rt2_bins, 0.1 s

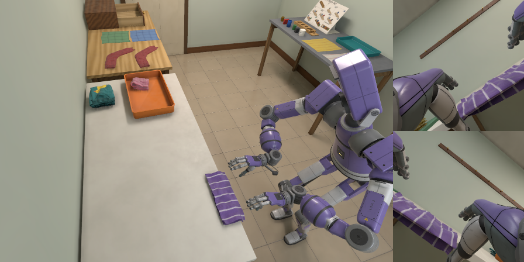R 550 -96 26, 81 0 -59, 59 0 81, 96, tips 15 -12 123, 21 105 124, 4 106 125, -13 107 121. L 549 102 26, 81 0 -58, -58 0 -81, 96, tips 15 13 123, 21 -106 124, 4 -106 126, -13 -107 122. Base. Camera 1000 511 1034, -23 -66 -71, -96 28 5

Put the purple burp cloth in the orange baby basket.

0 128 128 125 128 119 128 0 128 128 128 128 128 128 128 128 128 128 128 128 128 128 125 129 119 128 0 128 128 128 128 128 128 128 128 128 128 128 128 128 128 128
